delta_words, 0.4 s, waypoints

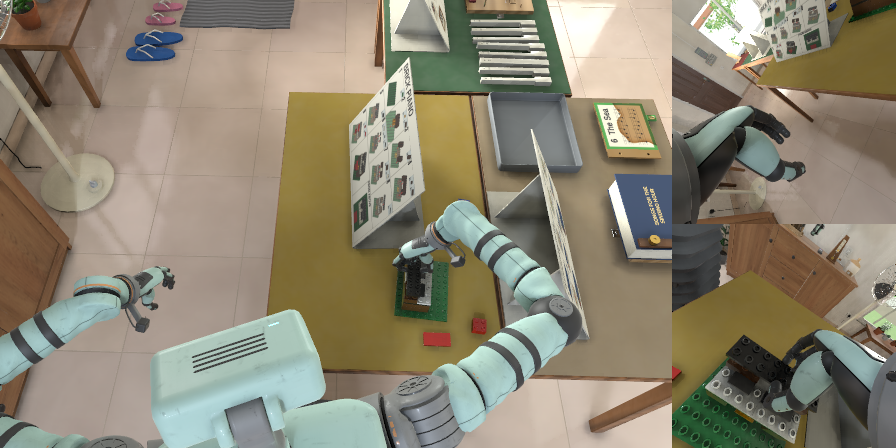R 182 1144 557, 7 97 -23, -98 11 16, 17, tips 14 16 91, 15 55 92, 5 37 57. L -369 1055 458, 0 100 0, -40 0 -92, 39, tips 12 -13 104, 18 -65 105, 3 -65 105. Base. Camera 2014, 0 86 52, 100 0 0

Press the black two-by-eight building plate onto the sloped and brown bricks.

R down 4 tipaway 0 close 2t500501499i500497499m500500500 L right 0 open 1t500500500i500499500m500499500 B500500500
